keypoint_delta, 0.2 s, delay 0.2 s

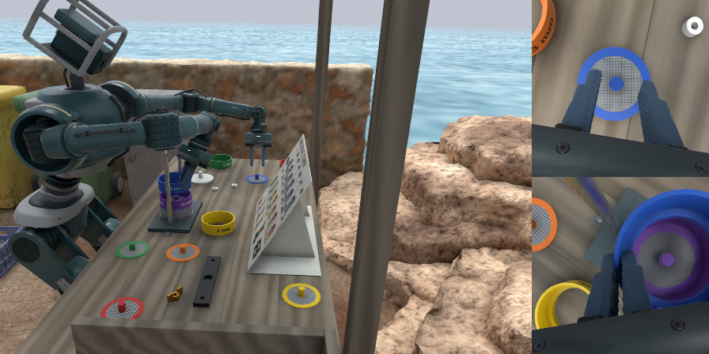R -249 480 1142, -36 87 -34, -68 0 73, 6. L -23 543 1536, -2 87 -50, -100 -1 4, 35. Base. Camera 613, 1 37 93, 100 -2 0

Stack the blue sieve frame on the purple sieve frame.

R499501499495500506503499497 L500501500
